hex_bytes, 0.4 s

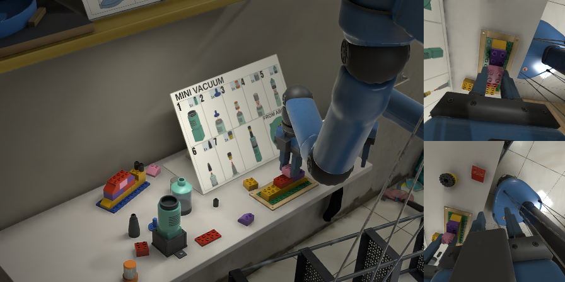R 427 1042 1546, 0 100 0, 94 0 -33, 44. L 247 1065 1528, 0 100 0, 66 0 -75, 30. Base. Camera 1132, 2 54 84, 100 -3 0

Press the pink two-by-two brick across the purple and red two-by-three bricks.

8008008008008008008737F7807894800800800CDF800800800
